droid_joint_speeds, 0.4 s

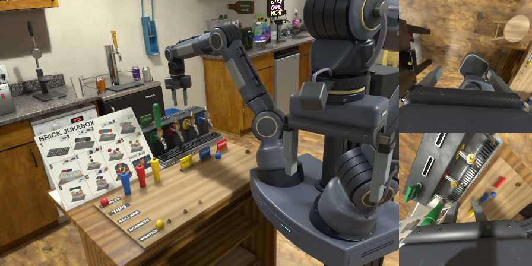R joints 42 16 -31 69 2 78 48, 237 -660 261, 0 0 -100, -89 46 0, 35. L joints -18 -5 -21 79 -22 104 17, 331 369 429, 0 0 -100, 42 -91 0, 110. Torso joints 514. Base. Camera 631 677 674, -31 -87 -38, -93 36 -8

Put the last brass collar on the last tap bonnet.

[-0.05, -0.56, -0.10, 1.12, -0.26, -0.64, -0.06, 0.68, 0.00, 0.00, 0.00, 0.00, 0.00, 0.00, 0.00, 0.00, 0.000, 0.000, 0.000, 0.000]
